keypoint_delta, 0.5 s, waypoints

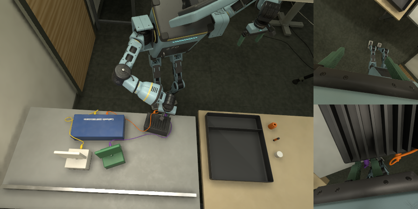R 123 1182 493, 0 100 0, -98 0 22, 26. L 576 801 807, 0 100 0, -95 0 -30, 110. Base. Camera 1234, 5 90 43, 100 -5 0

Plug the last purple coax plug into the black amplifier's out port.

R500477501500499500500499499 L501500500499500500499499500 B500500500
